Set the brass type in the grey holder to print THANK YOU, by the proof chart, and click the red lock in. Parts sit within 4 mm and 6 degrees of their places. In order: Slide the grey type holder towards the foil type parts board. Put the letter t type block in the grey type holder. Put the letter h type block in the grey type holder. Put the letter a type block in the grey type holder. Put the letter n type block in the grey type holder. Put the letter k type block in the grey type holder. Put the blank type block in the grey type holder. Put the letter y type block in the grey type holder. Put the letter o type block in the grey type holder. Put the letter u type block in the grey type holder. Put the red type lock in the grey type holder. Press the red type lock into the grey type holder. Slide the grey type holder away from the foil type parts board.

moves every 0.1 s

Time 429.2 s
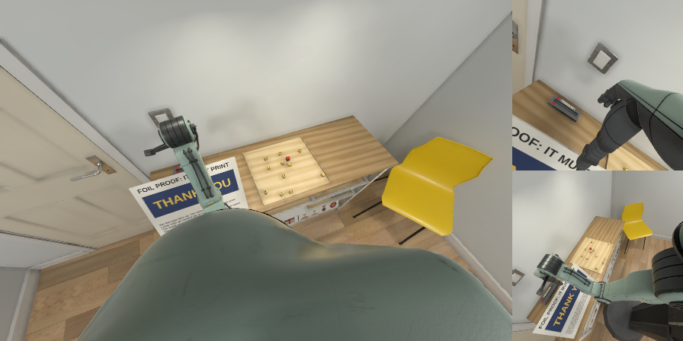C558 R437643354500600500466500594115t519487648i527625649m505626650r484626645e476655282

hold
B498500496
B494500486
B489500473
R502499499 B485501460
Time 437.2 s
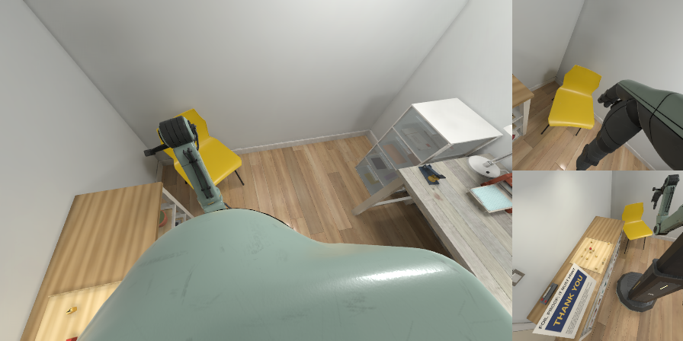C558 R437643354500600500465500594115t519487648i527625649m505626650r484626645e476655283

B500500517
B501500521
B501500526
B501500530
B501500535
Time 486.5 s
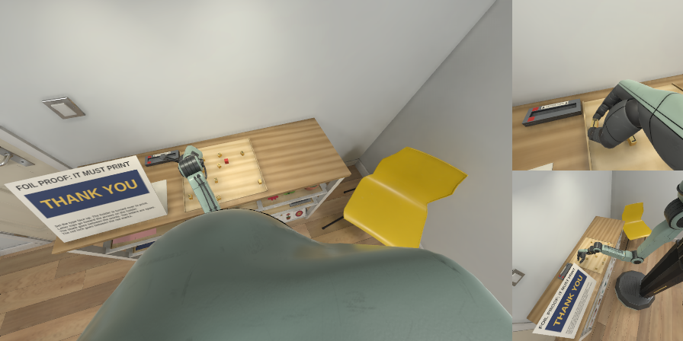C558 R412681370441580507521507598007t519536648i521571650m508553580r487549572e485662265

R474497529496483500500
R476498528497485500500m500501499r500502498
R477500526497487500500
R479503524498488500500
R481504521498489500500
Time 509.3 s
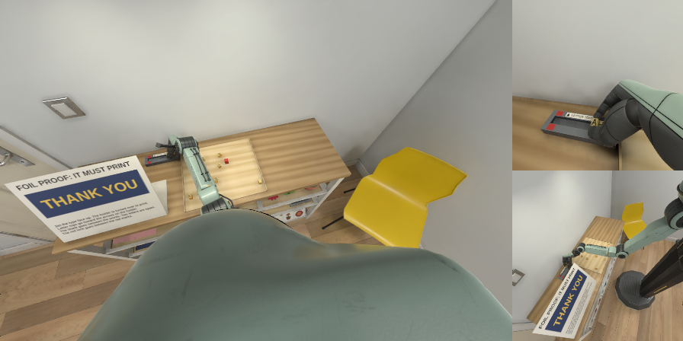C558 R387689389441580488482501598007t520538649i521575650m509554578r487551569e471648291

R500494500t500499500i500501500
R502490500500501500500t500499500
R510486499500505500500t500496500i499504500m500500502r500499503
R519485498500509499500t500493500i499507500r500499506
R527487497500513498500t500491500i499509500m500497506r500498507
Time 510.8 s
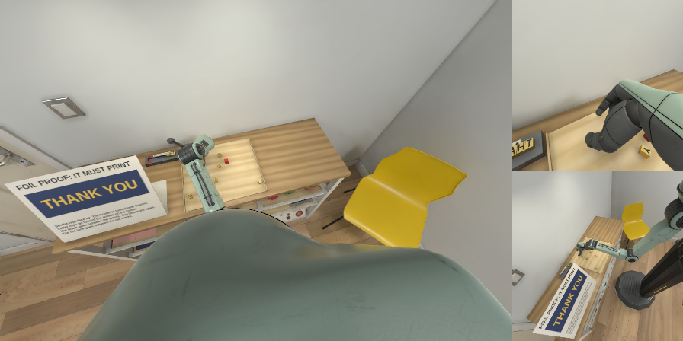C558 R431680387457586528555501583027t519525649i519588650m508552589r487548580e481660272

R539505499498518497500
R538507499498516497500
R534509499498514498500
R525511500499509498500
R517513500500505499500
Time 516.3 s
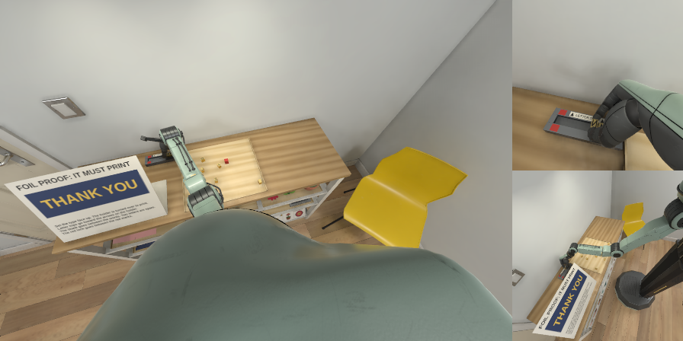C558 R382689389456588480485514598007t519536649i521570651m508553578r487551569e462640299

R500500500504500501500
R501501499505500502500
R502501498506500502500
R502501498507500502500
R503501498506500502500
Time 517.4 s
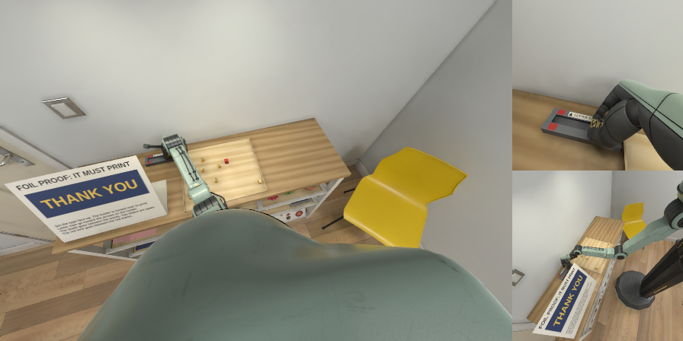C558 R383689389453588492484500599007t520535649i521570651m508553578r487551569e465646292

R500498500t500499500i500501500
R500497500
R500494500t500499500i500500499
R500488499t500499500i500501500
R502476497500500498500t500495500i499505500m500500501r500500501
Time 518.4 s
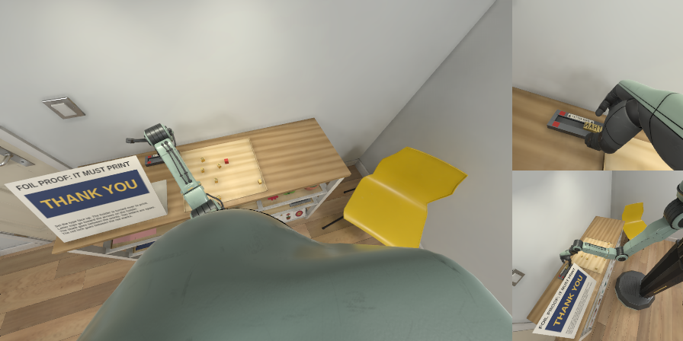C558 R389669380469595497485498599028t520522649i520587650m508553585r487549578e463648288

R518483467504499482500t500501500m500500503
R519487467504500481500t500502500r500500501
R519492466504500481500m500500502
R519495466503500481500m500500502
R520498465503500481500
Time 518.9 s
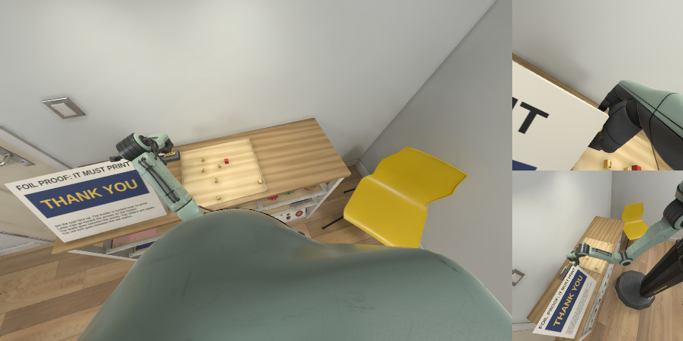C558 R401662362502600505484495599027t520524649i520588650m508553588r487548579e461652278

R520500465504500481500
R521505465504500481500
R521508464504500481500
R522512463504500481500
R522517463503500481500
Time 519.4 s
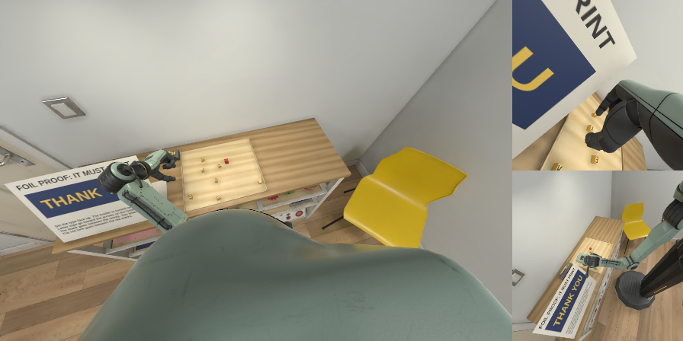C558 R414665342535593514482492598027t520524649i520588650m508553589r487548579e464657264

R522524464503500482500
R521530466503500485500
R517534473502500489500
R512534482501501494500
R507529491
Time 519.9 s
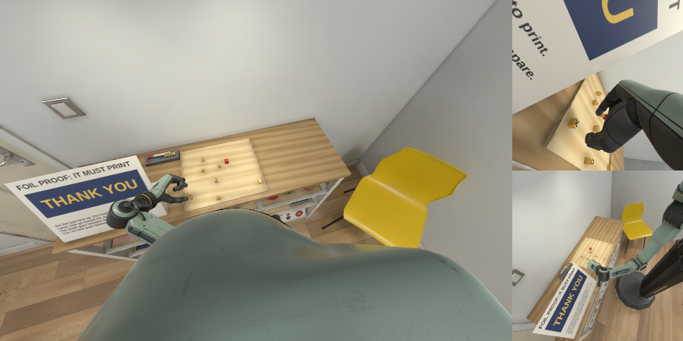C558 R425680327556581518480491598027t520524649i520588650m508553589r487548579e475663252

R503522497
R500512498
hold
R500500500
hold
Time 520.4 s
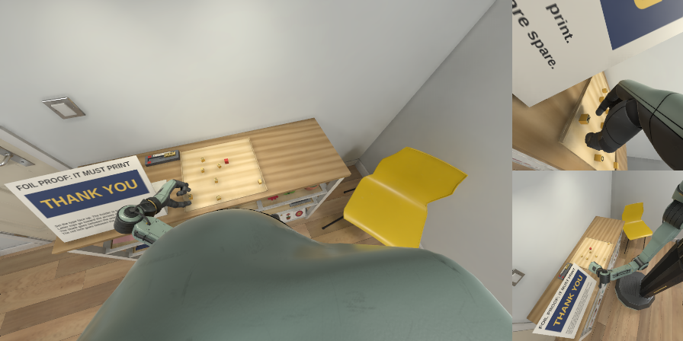C558 R425686325556581518481492598027t520524649i520588650m508553589r487548579e477664251

hold
hold
R499504504t500504500i500497500
R498509507t500506500i500495500
R499511506
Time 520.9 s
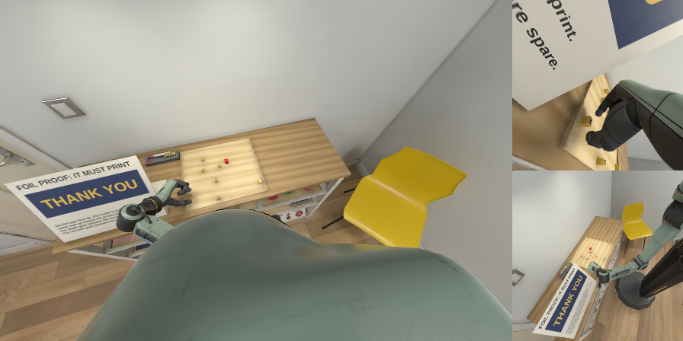C558 R425689327556581518481492598021t520529649i520584650m508553589r487548579e477663251

R500511504t500505500i501495500
R500508502t500505500i501495500
R500505500i500495500
R500503500500500500500t500505500i500496500
R500501500t499505500i500496500
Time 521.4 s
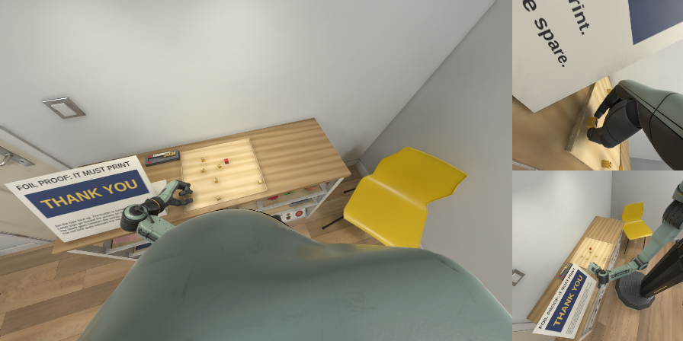C558 R425692328556581518481492598011t520536649i521577650m508553589r487548579e477664251

Rt500505500i501495500
Rt500505500i501495500
R500499500t500501500i500498500
R500495500t500504499i500497499r500500499
R500490500t501507498i501494498m500500496r500500496
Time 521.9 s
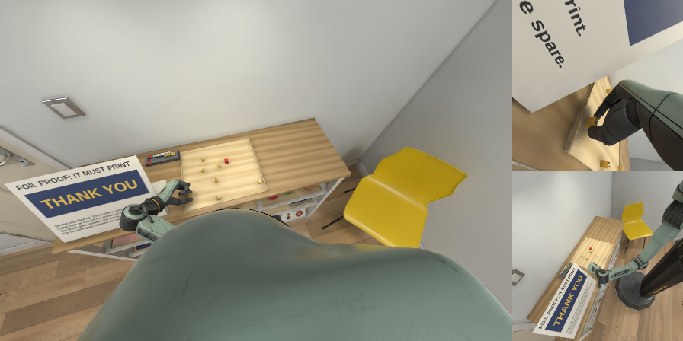C558 R425691328556581518481492598006t520539649i521575650m508553589r487549579e477664251

R500485500
R500482500500498500500t500508498i501493498m500500496r500500496
R500485502500492500500t500507498m500500496r500500497
R500490503500485499500m500500496r500500497
R500494504500482499500m500500496r500501497
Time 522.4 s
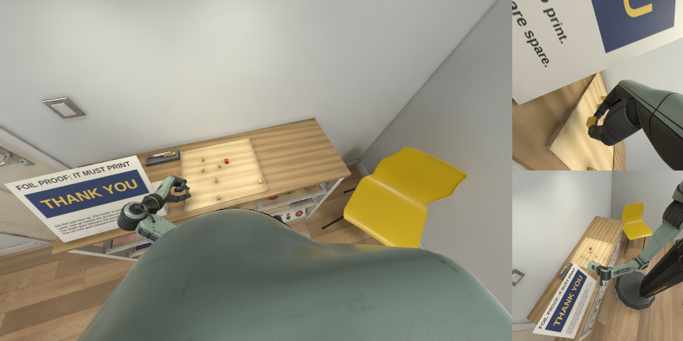C558 R424683329553581526465492593005t520540649i521574650m508553582r487549573e480664250

R501496505500482500500
R500498505500482501500m500500497r500501498
R500498505500482500500
R501498504501482500500r499501498
R501498505501483501500
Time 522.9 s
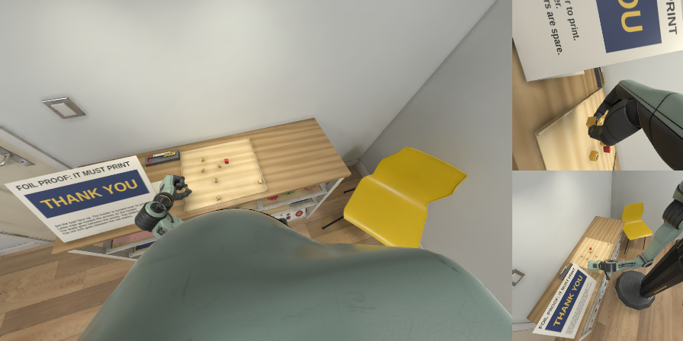C558 R424682333541581543435492576005t520540649i521574650m509553578r486550570e490666246

R501499505500483501500
R501499505500482500500
R501500505500482500500
R500499505500483500500
R501499505500484500500
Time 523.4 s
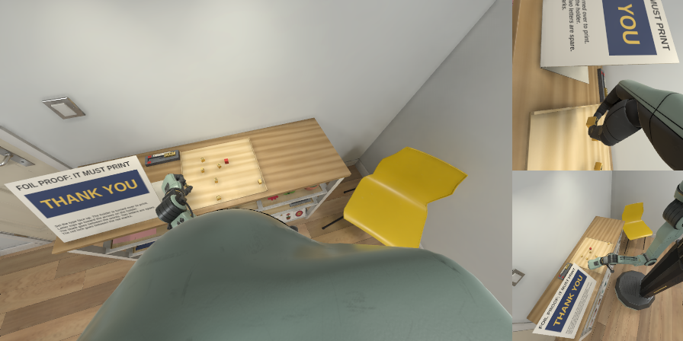C558 R423682336525581554414493550005t520540649i521574650m509553578r486551569e498666241

R501499505500485501500
R501500505500486501500
R501500505500486500500
R501500505500486500500
R500499505500486500500
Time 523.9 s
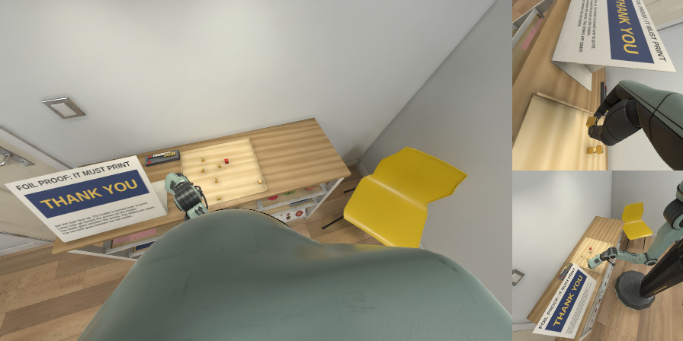C558 R423682339508581559403492525005t520540649i521574650m509553578r486551569e499666240

R500499505500486500500
R501500505500486500500
R501501506499486500500
R501500506499486500500
R501499507500485500500
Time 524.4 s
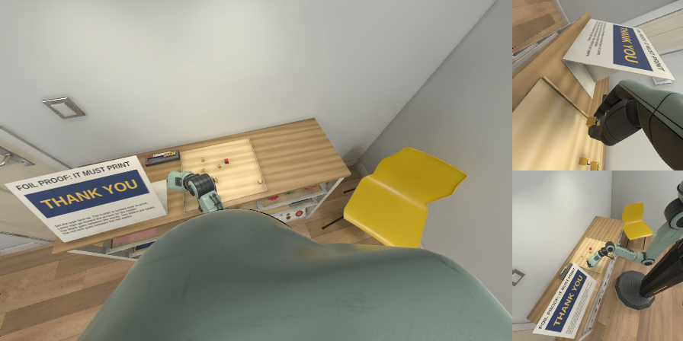C558 R423681342492581558400492497005t520540649i521574650m509553578r486551569e497666244

R501500507500483500500
R501500507500482500500
R501501507500482500500
R500500508500483500500
R500500509499483499500
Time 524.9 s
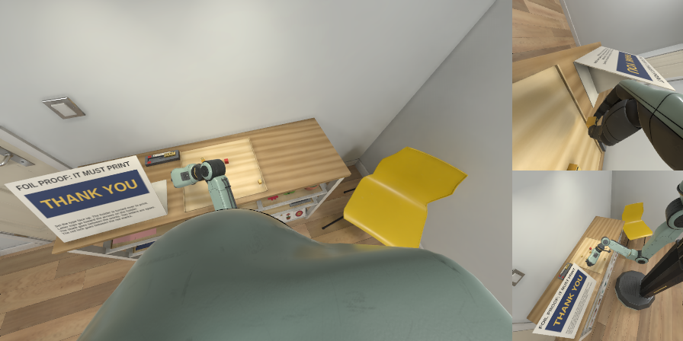C558 R422681346473580553407492464005t520540649i521574650m509553578r486551569e493665254

R501501509499482499500
R501501509500482500500
R500501509500482500500
R500502509499482499500
R500502509499482499500
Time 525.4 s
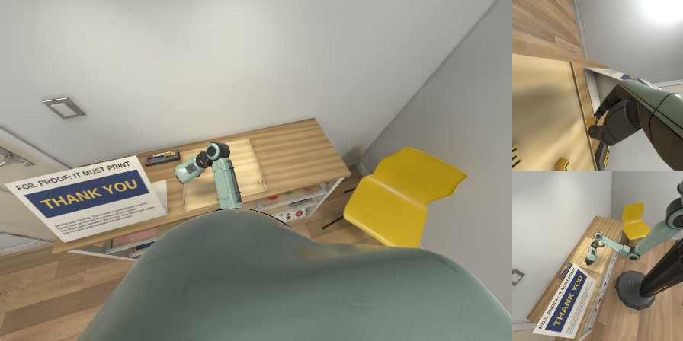C558 R422682350456581540426493434005t520540649i521574650m509553578r486551569e490661271

R499502510500483500500
R499504511500483500500
R500507511499484499500
R500512507499491499500
R500515503
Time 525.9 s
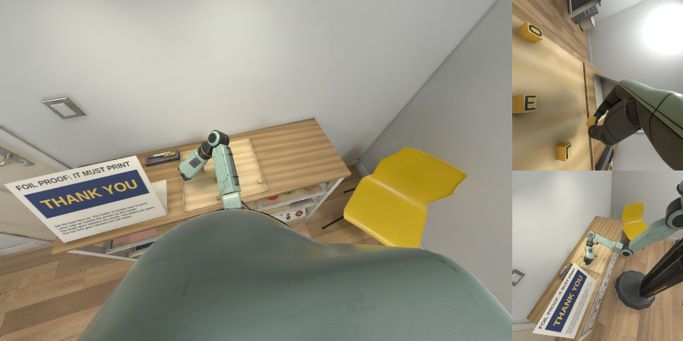C558 R421687354448581527445492417005t520540649i521574650m509553578r486551569e487655285

R500514500
R500511499501500500500
R500510499
R500507500
R500503501
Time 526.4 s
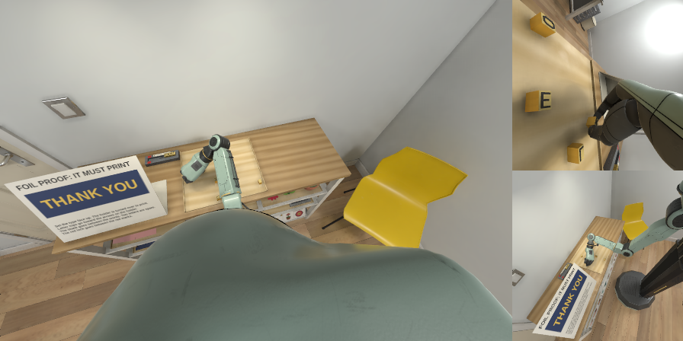C558 R421692355448581527445492417005t520540649i521574650m509553578r486551569e487656285

hold
hold
Rt501505499i501495499
R500499500t500502500i500498500
R500498500t500499500i500501500
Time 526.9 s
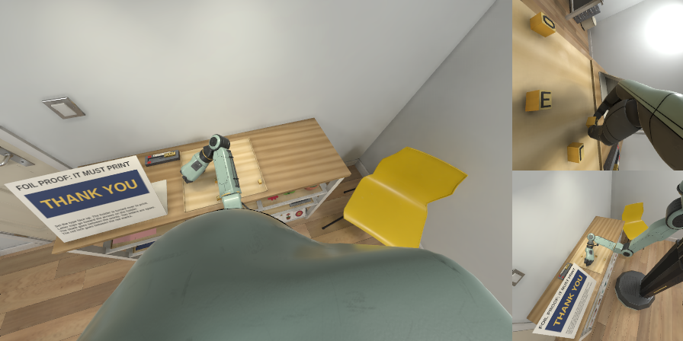C558 R421692355448581527445493417006t520539649i521575650m509553578r486551569e487655285

R500497499
R500494499t500499500
R500490500t500499500i500501500
R500484501499501500500t500497500i499503500
R500482500499503499500t500493500i499507500m500500502r500499503
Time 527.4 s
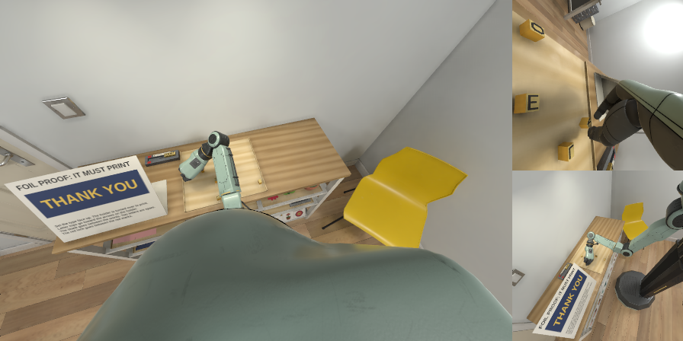C558 R421686355448581528444492418011t519536649i521578650m509553578r486551569e487655286

R499485499498509497500t500490500i499509500m500498505r500499506
R497490498496515495500t500490500i499509500m500497506r501499507
R497493498496517495500i499505500m500498505r501499506
R498495499496517495500m499501506r500499504
R498497500495517495500r500499503
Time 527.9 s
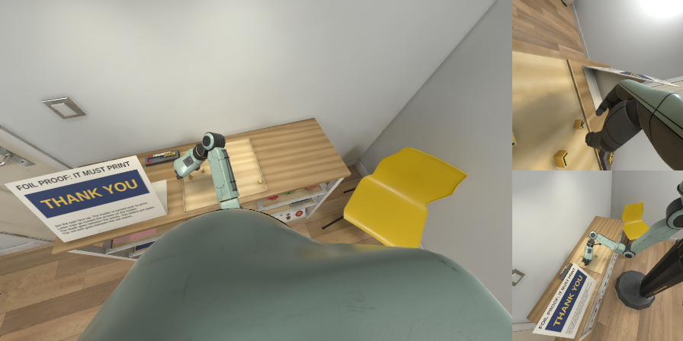C558 R421682355466588534422493438025t519525649i519588650m508551587r486548578e486657281

R498497500495517496500m500501502
R498497500494517497500m500501502r500500501
R497497500494517497500
R498497500494517497500
R498498500494517497500
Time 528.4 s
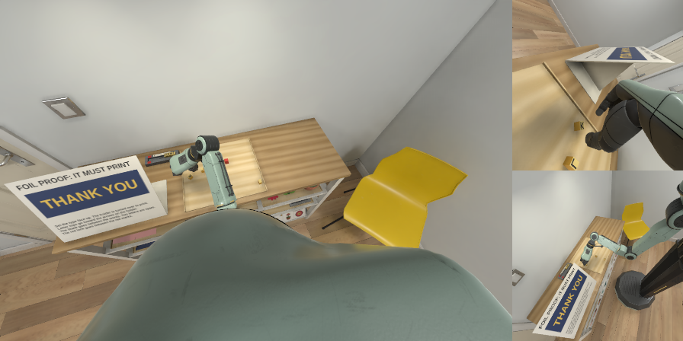C558 R420681355483593532405493468026t519525649i519588650m508552589r487548580e486659276

R498498500494516498500
R499498500494517498500
R499498500494517498500
R498498501494517499500
R499498501493517500500
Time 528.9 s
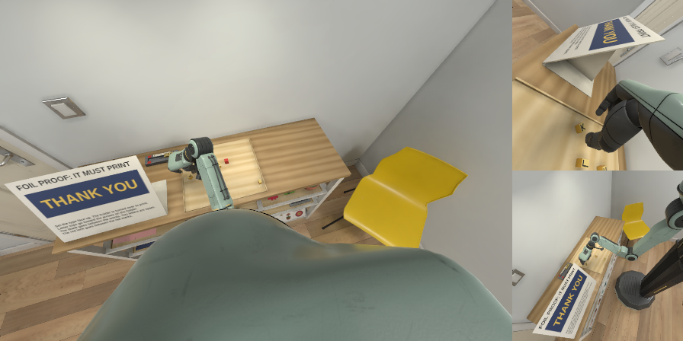C558 R420680355495597523400495502026t519525649i519588650m508552590r487548580e484660274

R499499501493516500500
R499499501494516500500
R499499501494517501500
R500499501493517501500
R500499501493517502500
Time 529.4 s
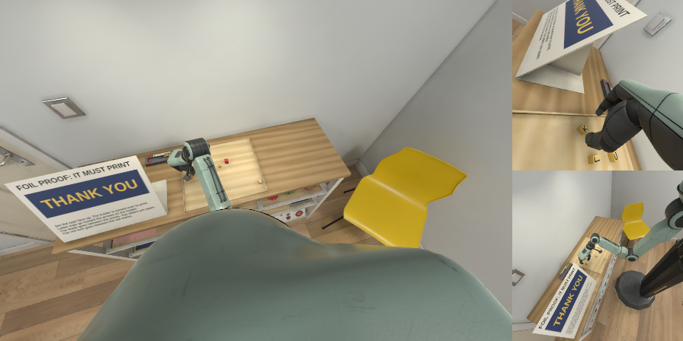C558 R420679355499599510406496534026t519525649i519588650m508552590r487548580e484660273

R500500501494517502500
R501500501494517502500
R501500500494517503500
R501500500495517503500
R501500500495517504500
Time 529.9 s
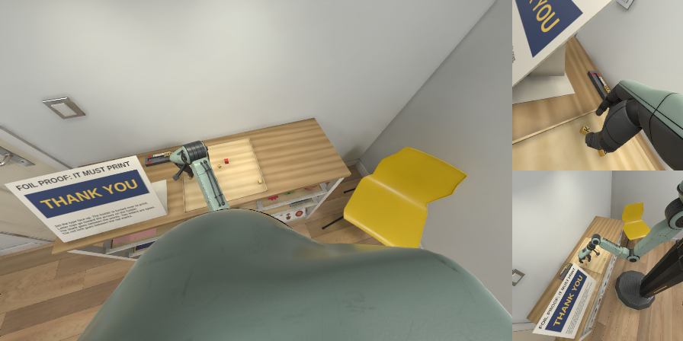C558 R420679354495600499423497564026t519525649i519588650m508552590r487548580e484661270

R501500501495517504500
R501500501495516504500
R501500500495516505500
R501501499495517505500
R501501499496517505500
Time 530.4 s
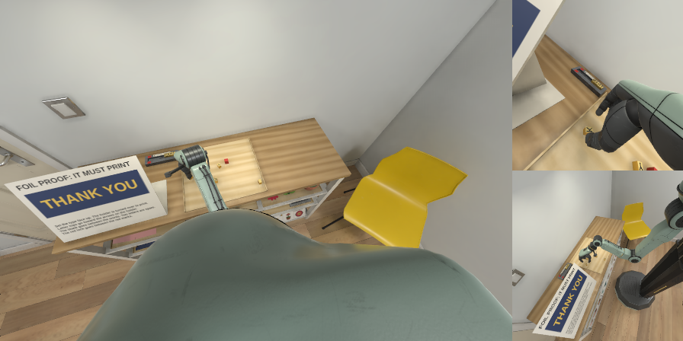C558 R420680354484598493448498585026t519525649i519588650m508552590r487548580e485662267

R501500500497517506500
R501501499497517506500
R502501499497517506500
R501501499497517506500
R501502498498517506500
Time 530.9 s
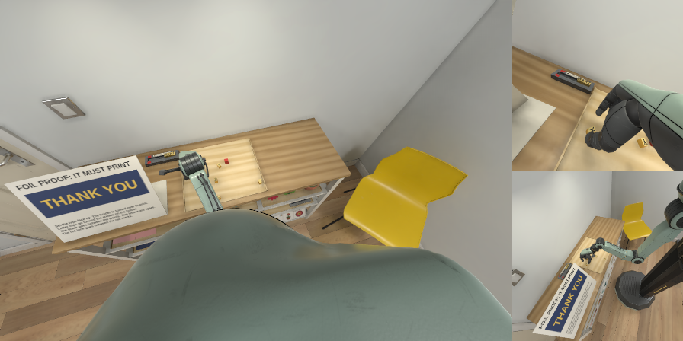C558 R420680354470595494479499598026t519525649i519588650m508552590r487548580e487663262

R501502498499517506500
R501502498499517507500
R501502498499516507500
R501501499500516507500
R501502498500517507500
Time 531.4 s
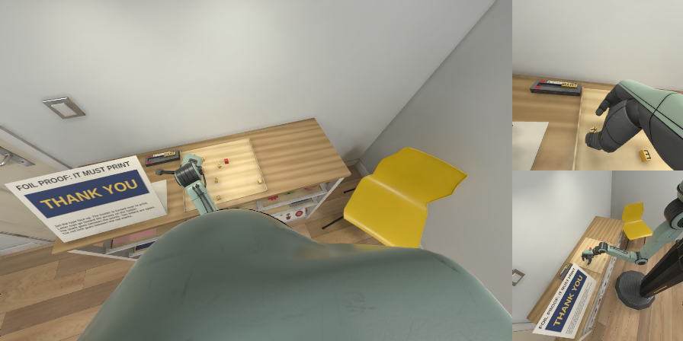C558 R420681353457590505512500599026t519525649i519588650m508552590r487548580e489665255

R501503498500517506500
R500503497501516506500
R500503497501515506500
R500503497502515506500
R500504497502515505500
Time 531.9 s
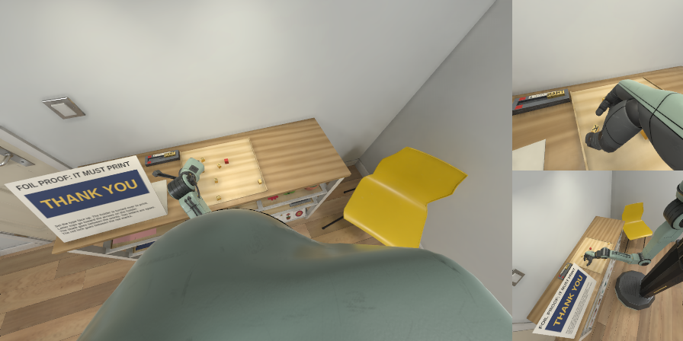C558 R420682353451585521541501591026t519525649i519588650m508552590r487548580e491666250

R500505498502514505500
R500505498502512505500
R500506498502510504500
R500508499501508503500
R499510499
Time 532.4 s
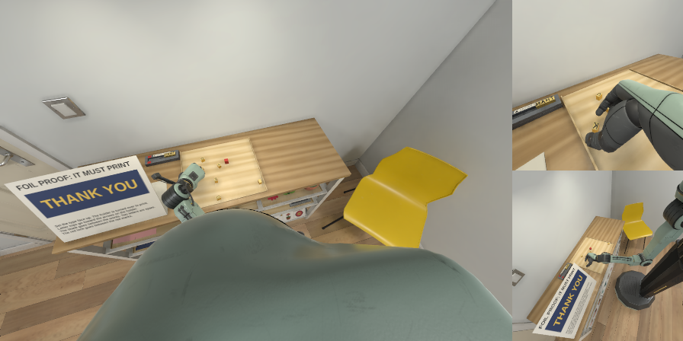C558 R420686352450580534558502581026t519525649i519588650m508552590r487548580e492666248

R499507499500502500500
R500502500500501500500
R500500500
hold
R500501500t500503500i500497500
R501504503500501500500t500506500i501494500
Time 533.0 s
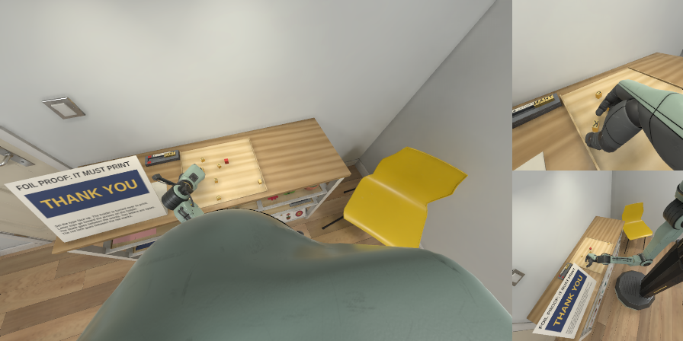C558 R420687352450580534559502581026t519525649i519587650m508552590r487548580e492666247

R502509506500502500500t500506500i501494500
R502511505t500505500i501494500
R502511503t500505500i500494500
R501508501t500505500i500494500
R501505500t500505500i501494500
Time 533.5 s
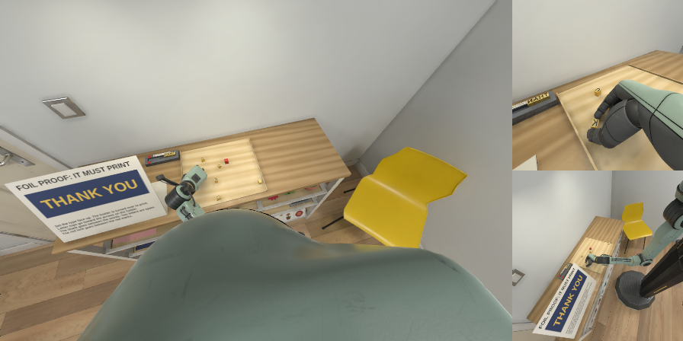C558 R421692354451580535560502580012t520534649i521578650m508552590r487548580e492666247

R500502500t500505500i501494500
R500501500t500505500i501494500
Rt500501499i500498499
Rt500505498i500495498m500500498r500500499
R500499500t500507498i501493498m500499496r500500496
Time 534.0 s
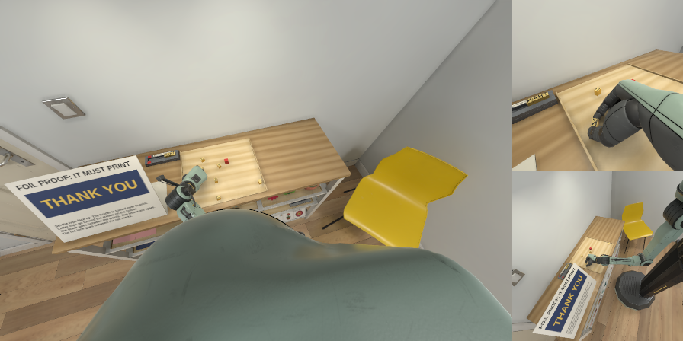C558 R421693354451580535560502580006t520537649i521573650m508553589r487548579e492666247

R500495500
R500491500m500500496r500500496
R500487500m500500496r500500497
R499483501m500500496r500500497
R491481508499495500500m500500496r500501497
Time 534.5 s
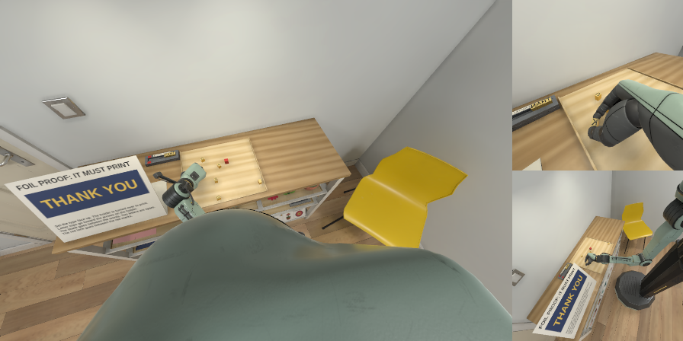C558 R420686355451580534559502580006t519538649i522573650m508552582r487548573e491666248

R483481515498489501500
R478486520498485501500t501507498m500501497r500501498
R476491522498484501500
R475494522498484501500m500501498r500501498
R474496522498483501500
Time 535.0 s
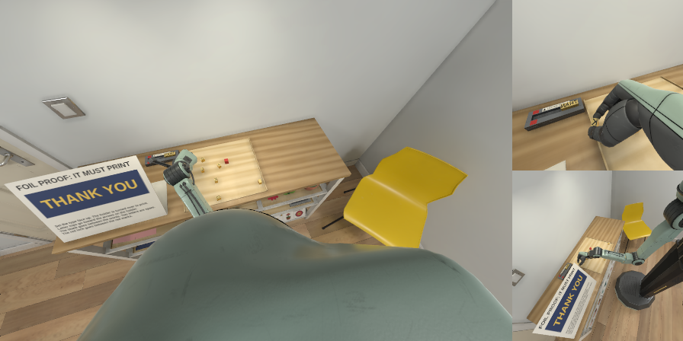C558 R407680365442580515534507594006t519538649i522573650m508553578r486550570e483663260

R474497522497483501500
R473498523497484501500
R473500523497484501500
R473501523498484500500
R475501521498486500500
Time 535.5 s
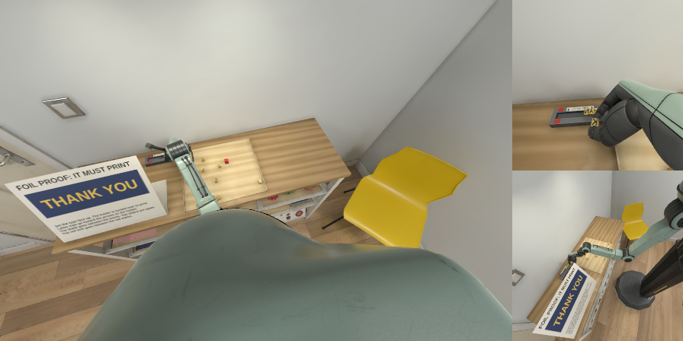C558 R392680377441580492503512599006t519538649i522573650m508554578r486550569e474656279

R476502519498487500500
R478503518498488500500
R480504516498490500500
R483504513499493500500
R486505511500495500500
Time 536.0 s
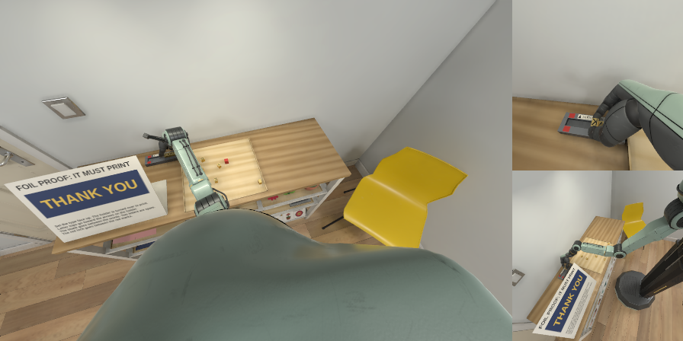C558 R381682385444580478484516597006t519538649i522573650m508554578r486550569e466645294

R490507507500497500500
R494507505500499500500
R497505502
hold
hold
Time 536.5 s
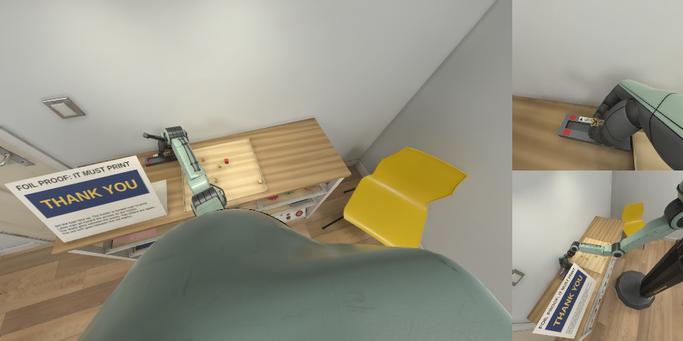C558 R379684387444580477482516597006t519538649i522573650m508554578r486550569e464641298

hold
R500505500500501500500
R500509500500502500500t502506499r500501500
R500509500501502500500
R501507501
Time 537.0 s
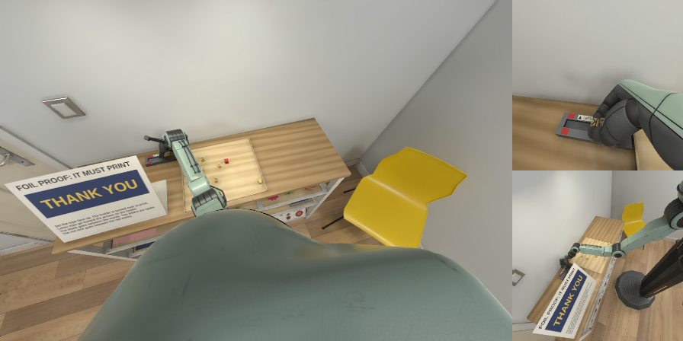C558 R379688387444580478484515598006t520538649i522573650m508554578r486551569e464642297

R501505500
R501503500
R500502501
hold
R500500501501500500500
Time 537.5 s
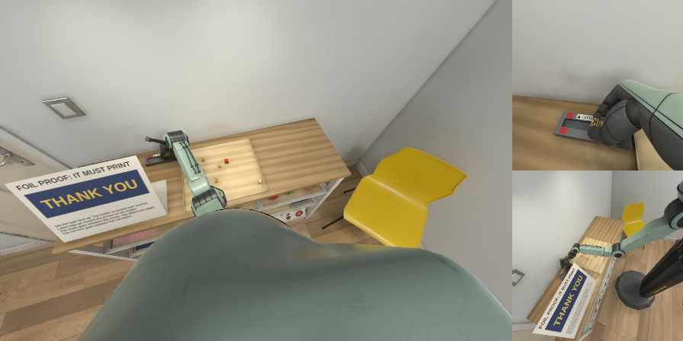C558 R379689388444580479484515598006t520538649i522573650m508554578r486551569e464642297

R500500500503500501500
R501501499506500502500
R502502498507500502500
R502501498506500502500
R502501498506500502500
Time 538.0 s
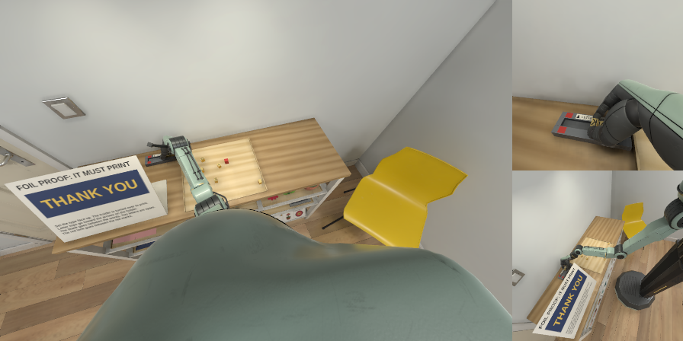C558 R379690387441580487484504599006t521538649i522572650m508554578r486551569e466646293

R502501499
hold
hold
R500500500t499505499i500495499
R500499500t500502500i500498500
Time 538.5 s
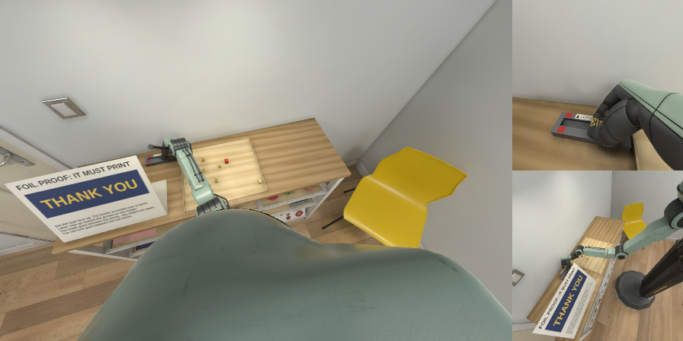C558 R380690387441580489484502599007t521538649i521573651m508554578r486551569e467647291

R500498500t500499500i500501500
R500497500
R500494500t500499500
R502490499t501499500i500501500
R512487496t500497500i499504500m500500502r500499502
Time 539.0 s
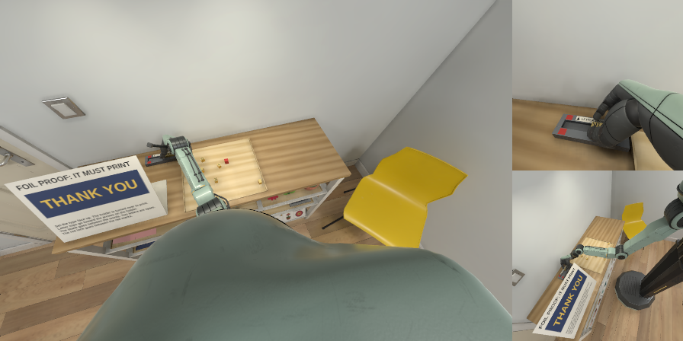C558 R381686387441580489484502599009t521536649i521574651m508554578r486551569e468647291

R524486493t500494500i499507500m500499506r500498505
R537489489500499499500t499492499i499509499m500500505r500498507
R546492486500498499500t499490499i499510499m500502505r500499506
R550495485500498499500t499494500m500501504r500499505
R550496484500498499500i499504500
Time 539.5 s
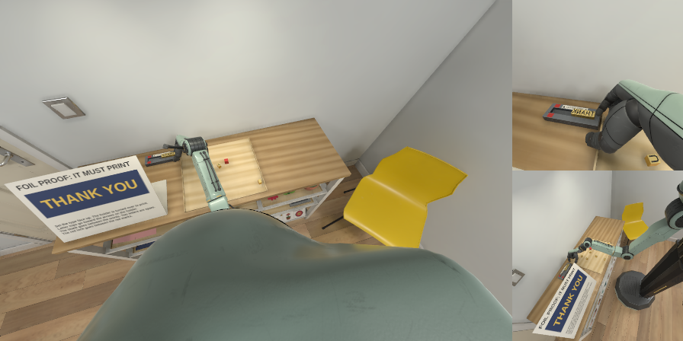C558 R404681380442581489482501598027t520525649i520587650m508554586r487548578e479656282

R550498484500497499500m500500502
R551498484m500499502r500500501
R551499485499498499500
R551499485499498499500
R550500484499498499500m500499502
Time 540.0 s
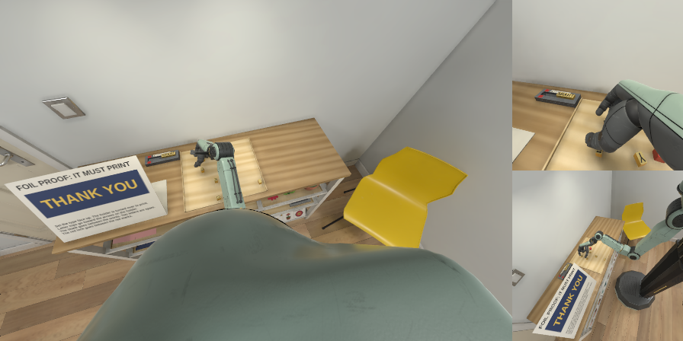C558 R432680371444582487479501598027t519524649i520588650m508553588r487548580e491662271

R550500484500498499500
R551500485500498499500
R551501485499498499500
R551501484499498499500
R551501484500498499500
